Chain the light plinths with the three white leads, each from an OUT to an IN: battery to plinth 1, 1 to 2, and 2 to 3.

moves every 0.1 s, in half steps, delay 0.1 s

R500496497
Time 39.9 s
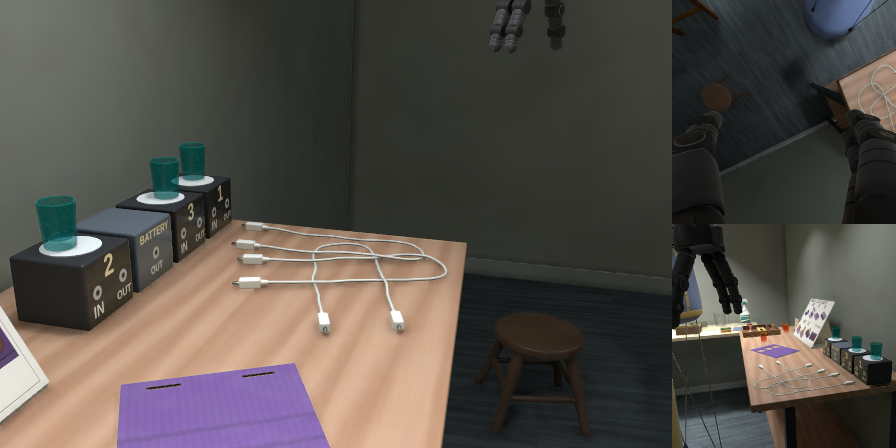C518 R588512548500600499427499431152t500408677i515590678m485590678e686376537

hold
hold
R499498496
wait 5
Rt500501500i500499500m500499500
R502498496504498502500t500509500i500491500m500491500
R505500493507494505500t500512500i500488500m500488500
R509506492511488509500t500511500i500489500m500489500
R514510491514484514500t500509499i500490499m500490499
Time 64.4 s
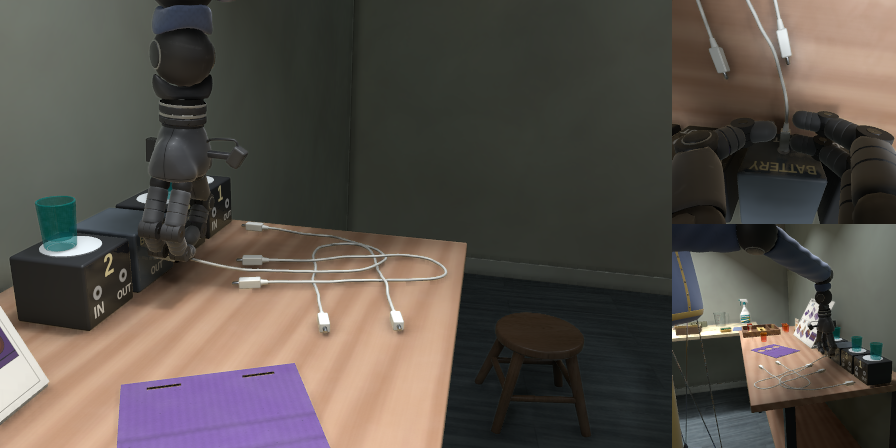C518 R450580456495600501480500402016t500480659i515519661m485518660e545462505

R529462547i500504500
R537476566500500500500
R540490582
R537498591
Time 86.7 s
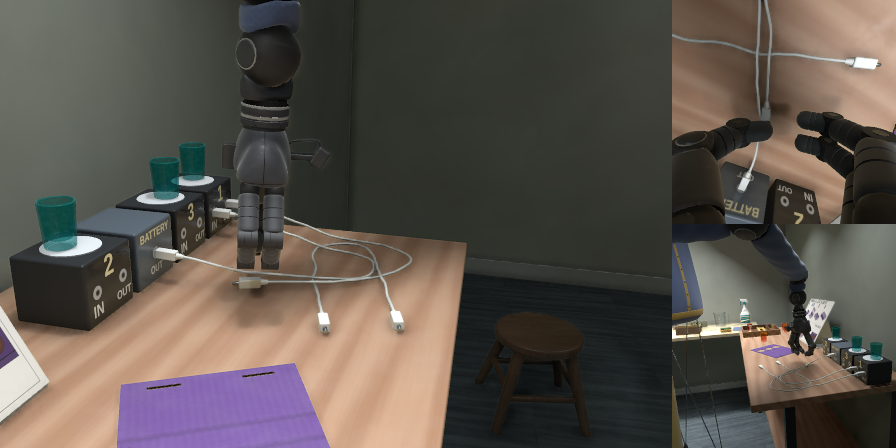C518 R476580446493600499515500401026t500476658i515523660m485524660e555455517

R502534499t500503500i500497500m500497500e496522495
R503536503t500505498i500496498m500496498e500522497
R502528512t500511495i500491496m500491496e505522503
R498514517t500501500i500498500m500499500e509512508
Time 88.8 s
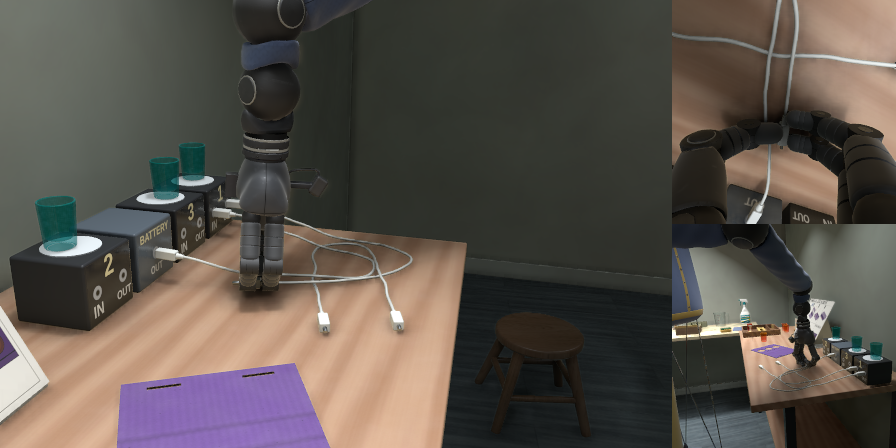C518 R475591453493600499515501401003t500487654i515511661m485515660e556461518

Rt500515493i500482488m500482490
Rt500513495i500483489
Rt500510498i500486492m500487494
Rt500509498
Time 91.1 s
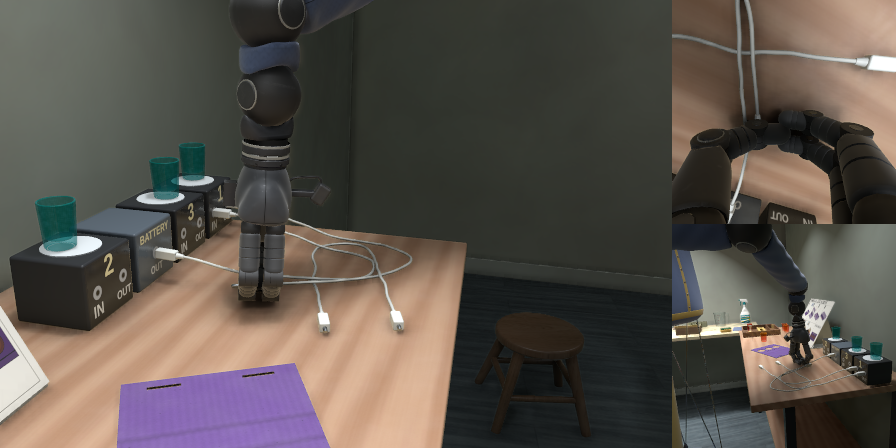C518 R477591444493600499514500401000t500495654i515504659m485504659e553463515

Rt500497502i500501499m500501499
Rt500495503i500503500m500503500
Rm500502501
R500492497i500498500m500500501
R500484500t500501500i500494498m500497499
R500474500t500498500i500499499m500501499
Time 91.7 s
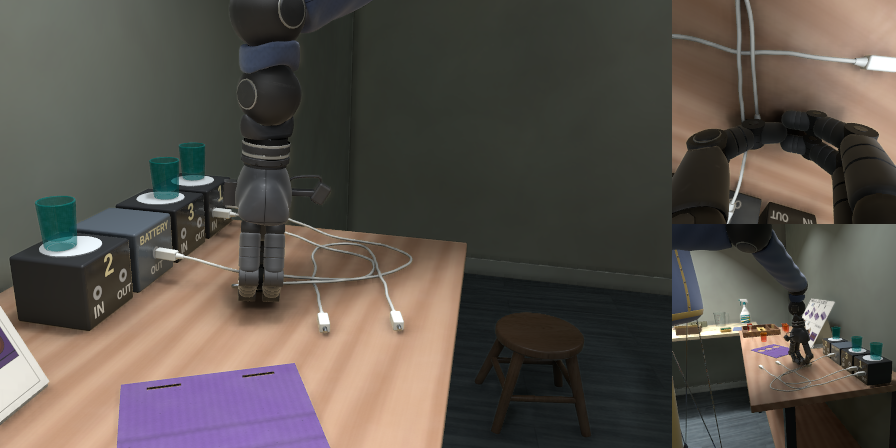C518 R477591444493600499514500401000t500491656i515506659m485507659e553463515

R500468503t500491502i500510501m500510501
R499470511t500486503i500517501m500516501
R500478518t500488502i500516501
R498482523
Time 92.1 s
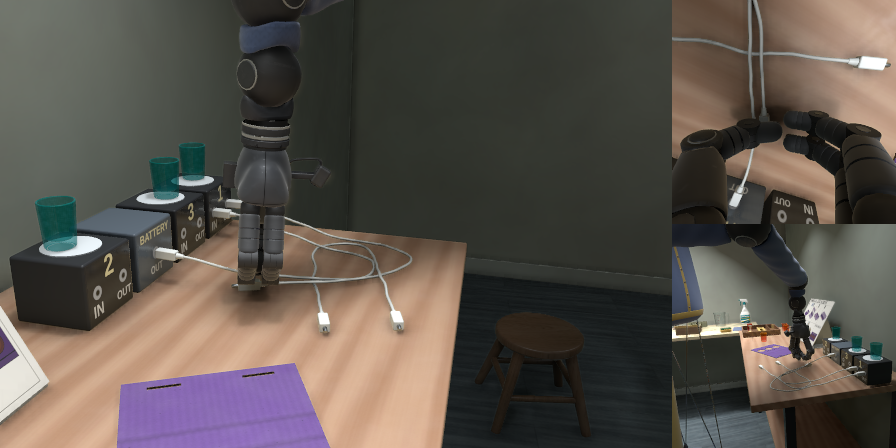C518 R477585446493600499514500401006t500484658i515512660m485513660e554459516

R498482525i500504500
R497486521
R497490513
hold
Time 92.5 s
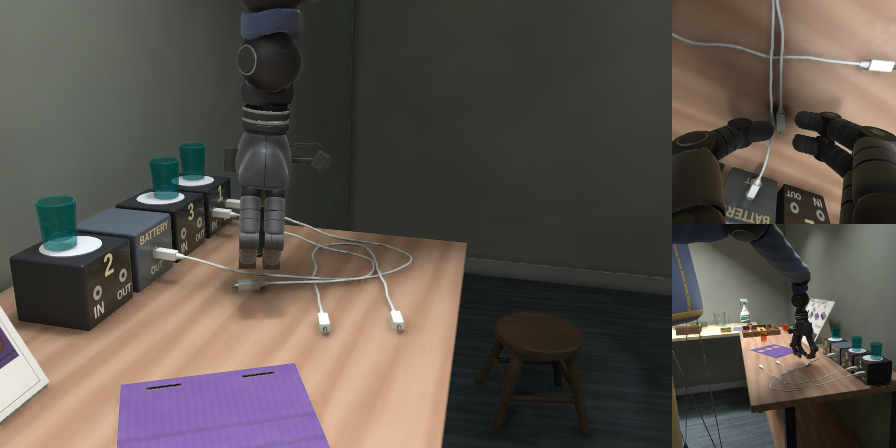C518 R476582451493600499514500401022t500477659i515521660m485521660e557457519

hold
R500498497
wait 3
R502500499
R504500499
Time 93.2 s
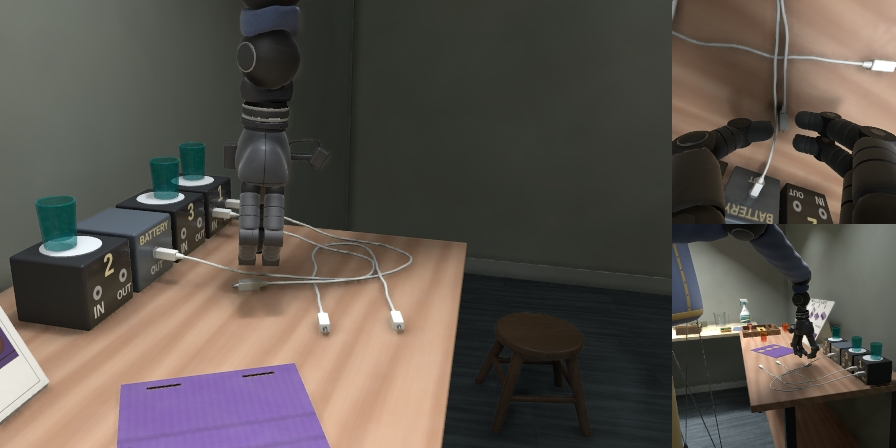C518 R476581452493600499514500401022t500477659i515521660m485521660e557456520

hold
hold
hold
R503504495501498502500t500503499i500499499m500499499
R508510494501496502500t500508497i500495498m500495498
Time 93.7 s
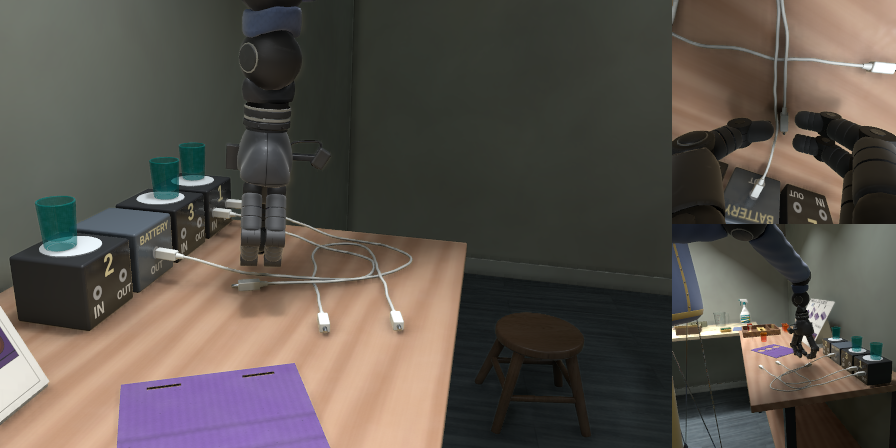C518 R476581452493600499514500401022t500477659i515521660m485521660e557456520

R512516493500494500500t500504499i500498499m500498499
R512520493t500507497i500494498m500494498
R509522492500496500500t500511495i500491496m500491496
R506522495t500500501i500499500m500499500
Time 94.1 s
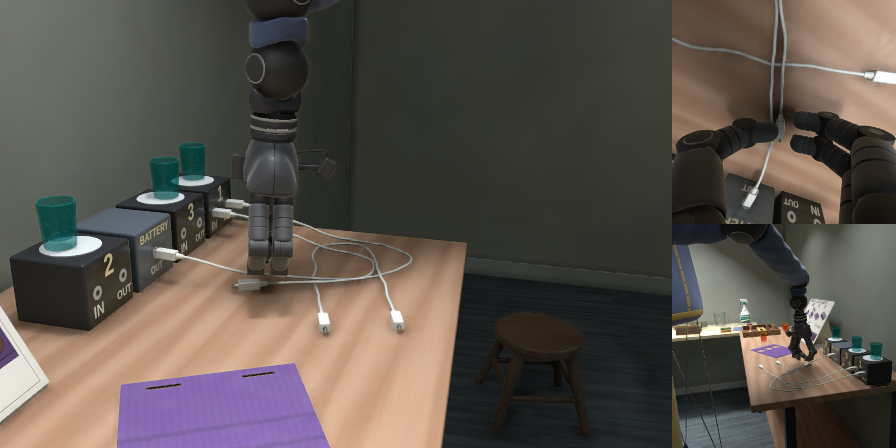C518 R479585451493600499517500402013t500482657i515518659m485518659e558459520

R502522496t500494504i500503503m500503503e496512495
R500520497
R501516494t500495502
R504512492
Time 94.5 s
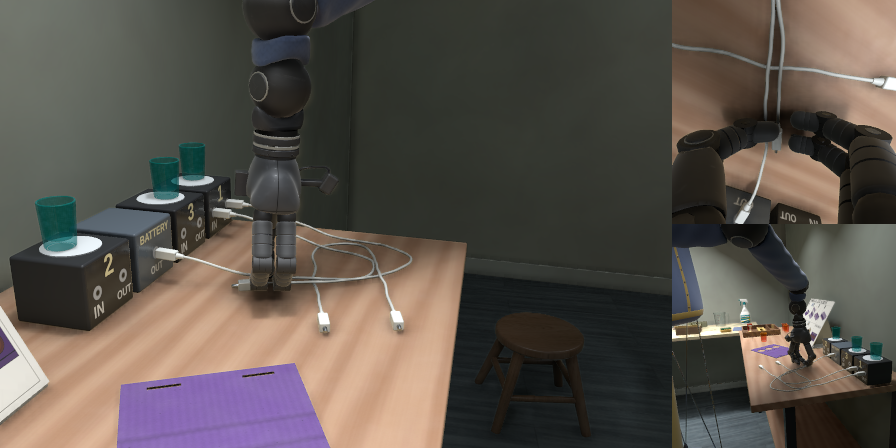C518 R479590450493600498519500402013t500482658i515517660m485517660e557461520

R504506483i500501500
R505502475
R506500469
R508500470
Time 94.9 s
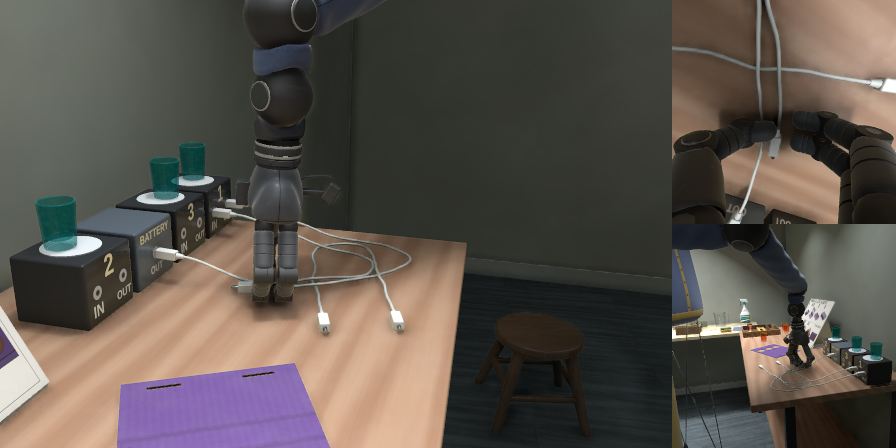C518 R480592447493600498518500402016t500480658i515518660m485518660e556463518

R507498474
R505498481
R503498487
hold
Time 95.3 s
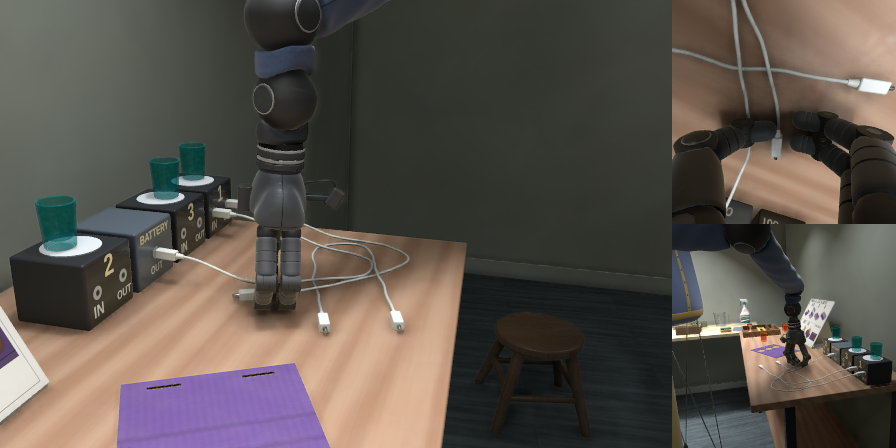C518 R481592442493600499518500402016t500480658i515518660m485518660e555464517

hold
hold
R497500503500496500500
R494500505500492500500
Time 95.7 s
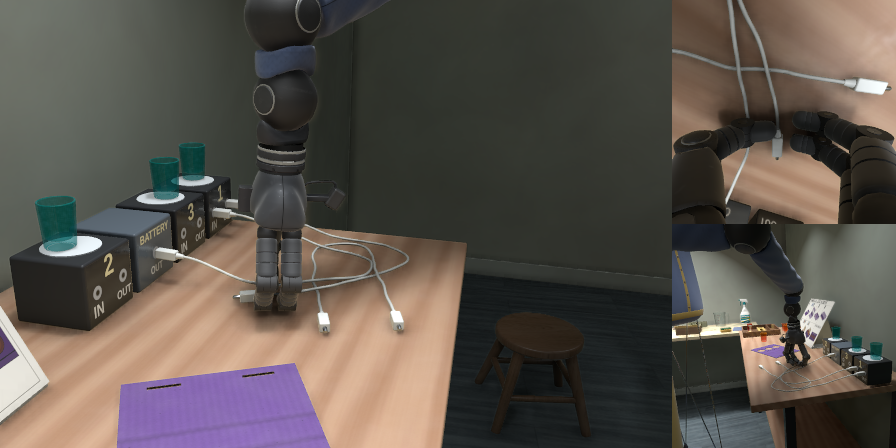C518 R481592442493600499518500402016t500480659i515518660m485518660e554464516

R490498503502492499500
R486500502502492499500t500504500i500496500m500495500
R486500499t500505500i500495500
R490500498t500505500m500495499
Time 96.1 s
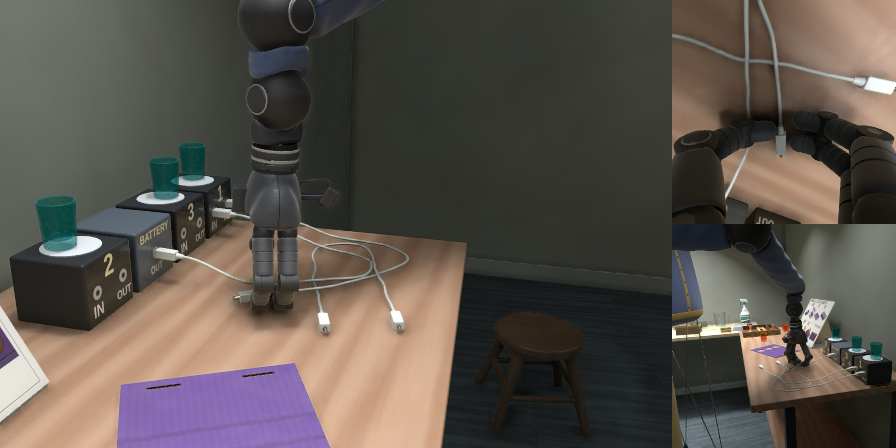C518 R479592443494600498524500403015t500480658i515518660m485518660e554463515

Rt500499500i500495500m500500499
Ri500496501
Ri500496501
Ri500496501
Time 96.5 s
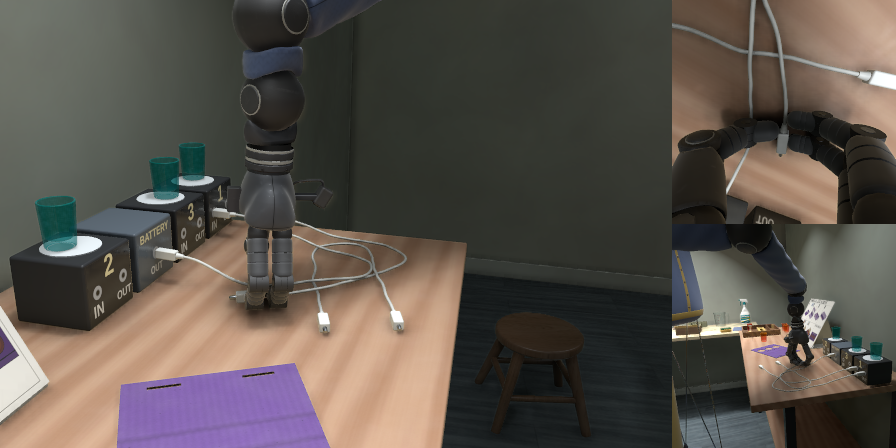C518 R478592443494600498525500403009t500482659i515512660m485516660e553463515

Ri500495500
R499500498i500495500
Ri500495500
Ri500495500
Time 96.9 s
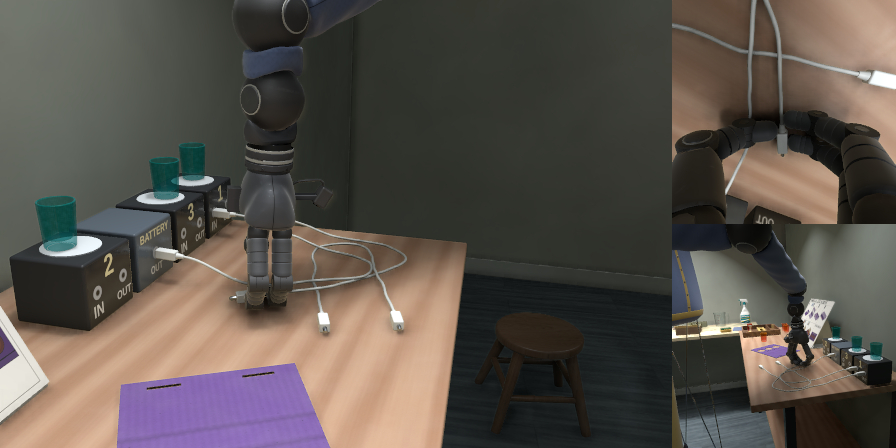C518 R478592443494600498525500403008t500481659i515507660m485516660e553463515

Rt500509496i500495497m500494497
Rt500517491i500490493m500487494
Rt500523486i500486489m500482490
Rt500518489i500488492m500485493
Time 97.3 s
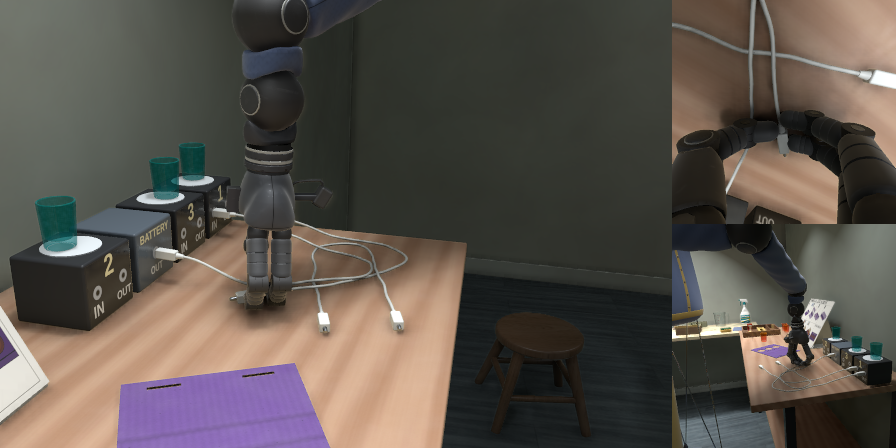C518 R478593443494600498525500403004t500483658i515504659m485515659e553463515

Rt500515491i500490494m500487494
hold
hold
Ri500489494
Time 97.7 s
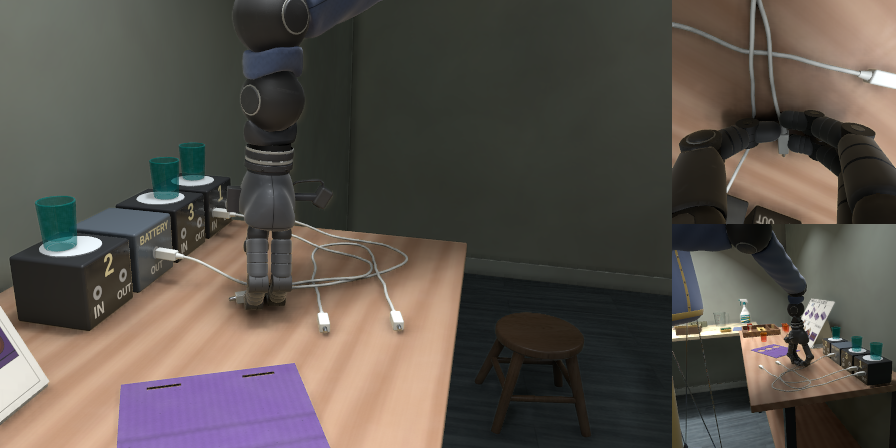C518 R478593443494600498525500403002t500485658i515504659m485515659e553463515

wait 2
R500490497
R500480497
R496464495
R491450492500504500500e495470497
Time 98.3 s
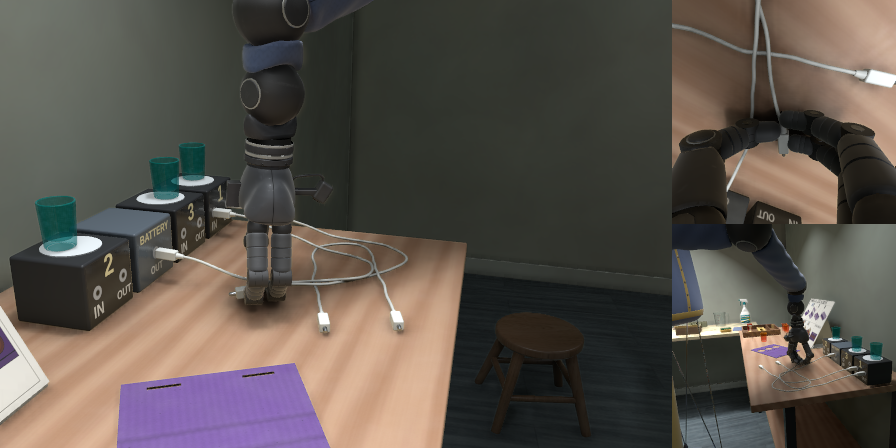C518 R478590443494600498525500403002t500485658i515504659m485515660e553462515

R480436483500508500500e487464487
R467428473500512500500e478464477
R452424464500518500500
R442430455500522500500e460462450
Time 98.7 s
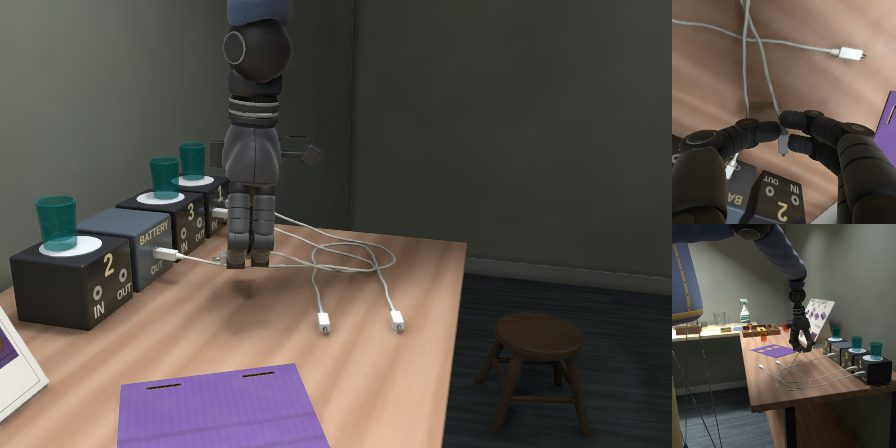C518 R472576439493600499518500402002t500485658i515504659m485515660e551454513

R435444453502524499500e451448432
R432464447502526499500e447460421
R431494446500526500500t500516490i500488492m500485493e449502420
R436524449500526500500e454530426
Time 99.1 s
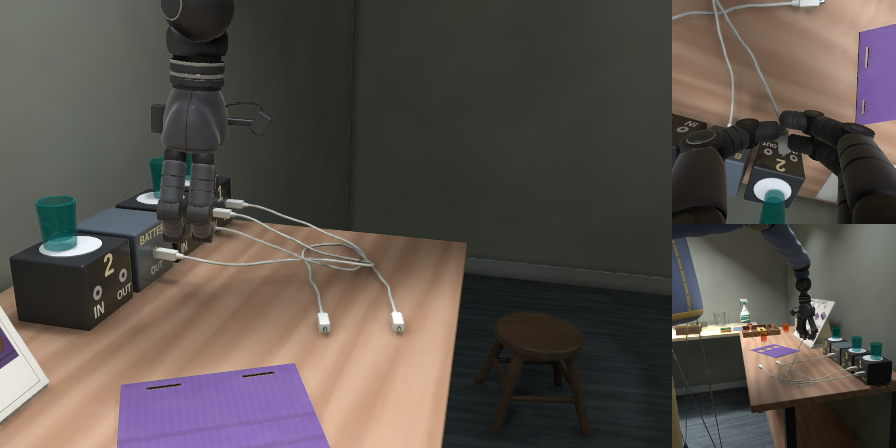C518 R458566429494600500499500400002t500485658i515504659m485515660e541445499

R447548458500524500500
R459560467501518502500t500519488i500486491m500484491
R472556479501512502500t500520486i500485490m500482490
R485546489500508503500t500521486i500484490m500481490
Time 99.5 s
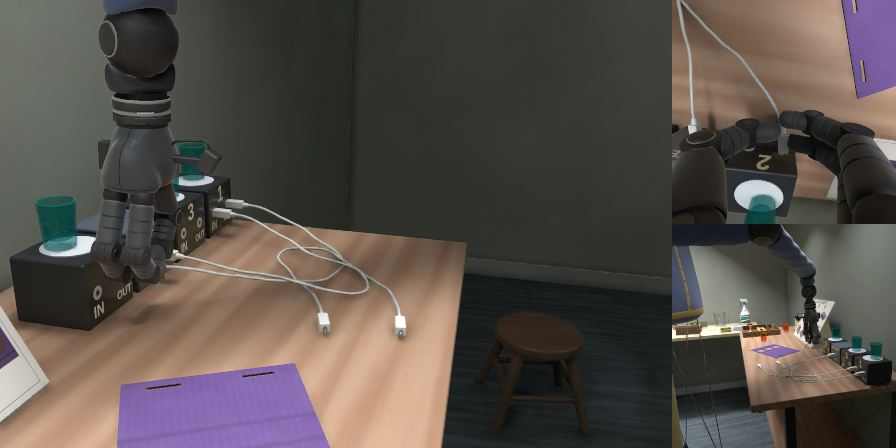C518 R447577420496600501483500401002t500485658i515504659m485515660e532453484

R495530497
R500516500t500520487i500485491m500482491
R503506500t500518488i500487491m500483491
Rt500516490i500489493m500485493
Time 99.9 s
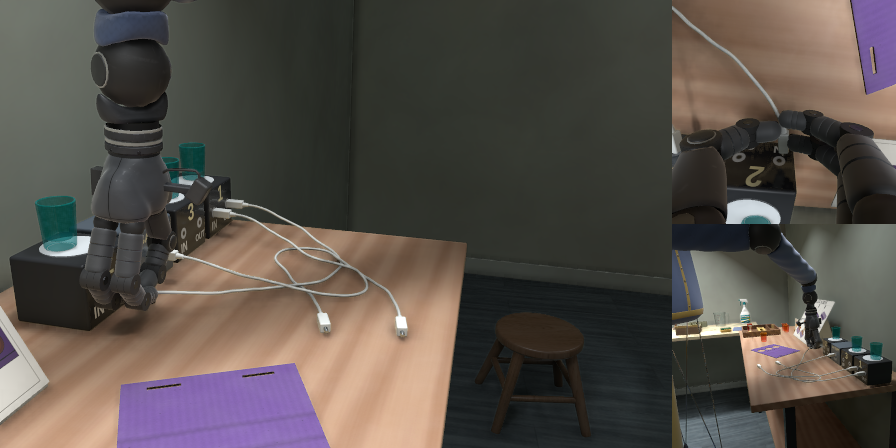C518 R445583420495600501480500402001t500485659i515503660m485514660e531459480

hold
hold
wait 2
R503496500
hold
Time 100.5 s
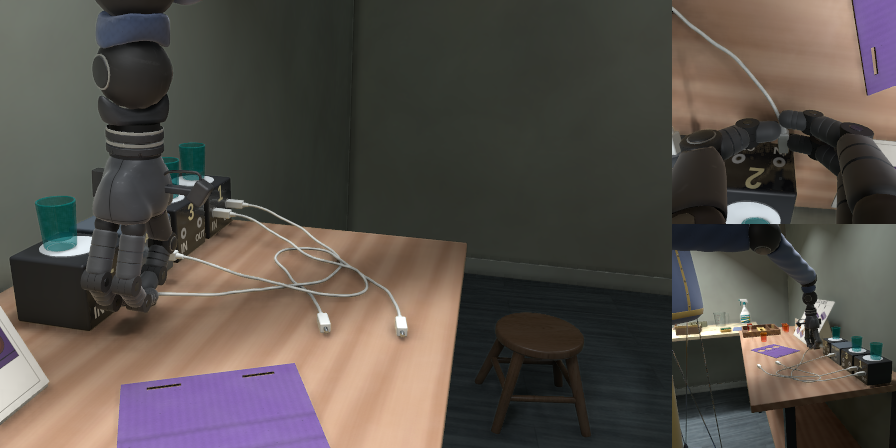C518 R445583420495600501480500402001t500485659i515503660m485514660e531459481

hold
R503498500
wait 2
R500498497500506500500
R497498500500510500500
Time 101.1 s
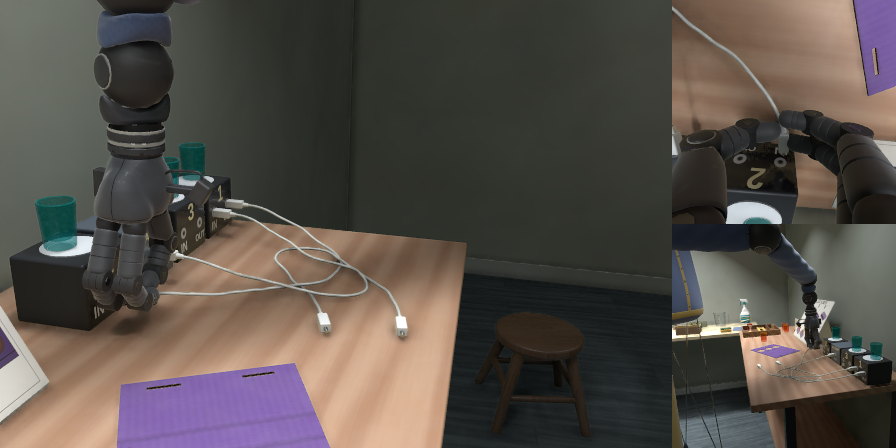C518 R445583420495600501480500402001t500485659i515503660m485514660e531459481

R494500499500512500500
R491498502500512500500
R491498502
R491496502
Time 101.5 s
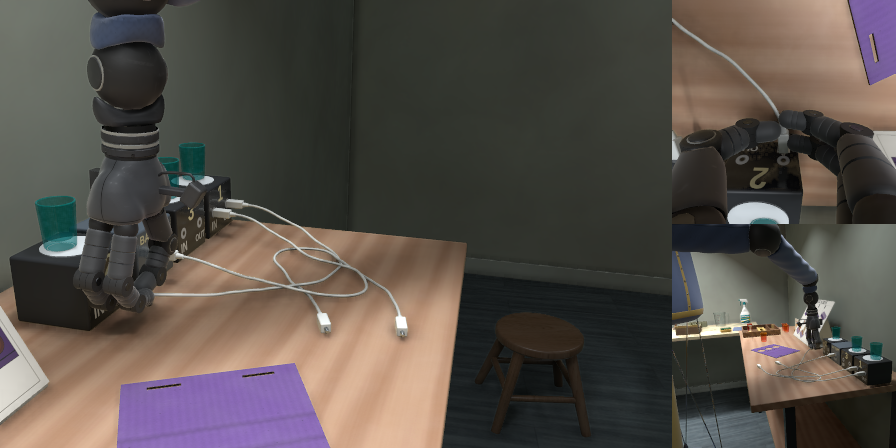C518 R444583420495600501472500404001t500485659i515503660m485514660e530461480

R490496501
R488496502
R490498503
R490498503t500519488i500487491m500484491
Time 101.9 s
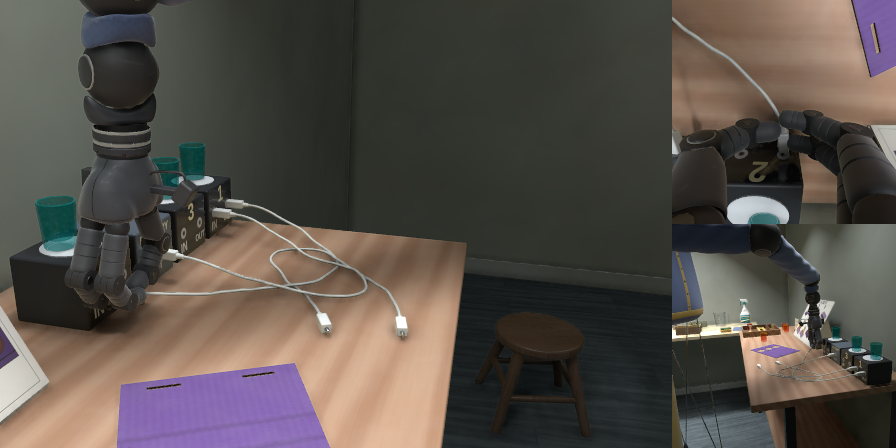C518 R442583421495600501472500404002t500485659i515503660m485514660e530461478

R485498504t500521486i500485490m500481490
R484500503t500522485i500484489m500480489
R483498504
R484498506
